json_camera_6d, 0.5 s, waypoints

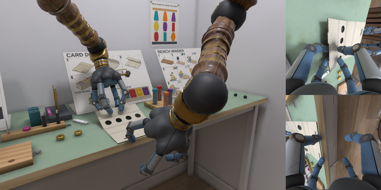R 25 161 563, -33 58 74, -33 67 -67, 107, tips 0 -63 179, 63 0 179, 0 63 179, -61 1 178. L -119 59 739, 28 95 -16, 92 -31 -23, 43, tips 0 32 179, 32 0 179, 0 -31 178, -31 0 179. Base. Camera 283, -2 -97 -25
{"right": {"position": [0.025, 0.161, 0.563], "rotation": [0.886, 0.463, 0.033, -0.325, 0.671, -0.667], "gripper": 0.107, "thumb": [0.000, -0.063, 0.179], "index": [0.063, 0.000, 0.179], "middle": [0.000, 0.063, 0.179], "ring": [-0.061, 0.001, 0.178]}, "left": {"position": [-0.119, 0.059, 0.739], "rotation": [0.267, 0.083, 0.960, 0.924, -0.307, -0.230], "gripper": 0.043, "thumb": [0.000, 0.032, 0.179], "index": [0.032, 0.000, 0.179], "middle": [0.000, -0.031, 0.178], "ring": [-0.031, 0.000, 0.179]}, "base": [0.000, 0.000, 0.000]}

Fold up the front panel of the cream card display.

{"right": {"position": [0.022, 0.150, 0.569], "rotation": [0.888, 0.458, 0.042, -0.316, 0.675, -0.667], "gripper": 0.107, "thumb": [0.000, -0.063, 0.179], "index": [0.064, 0.000, 0.179], "middle": [0.000, 0.063, 0.179], "ring": [-0.067, -0.002, 0.180]}, "left": {"position": [-0.117, 0.060, 0.737], "rotation": [0.267, 0.082, 0.960, 0.923, -0.306, -0.231], "gripper": 0.043, "thumb": [0.000, 0.032, 0.179], "index": [0.032, 0.000, 0.179], "middle": [0.000, -0.031, 0.178], "ring": [-0.032, 0.000, 0.179]}, "base": [0.000, 0.000, 0.000]}
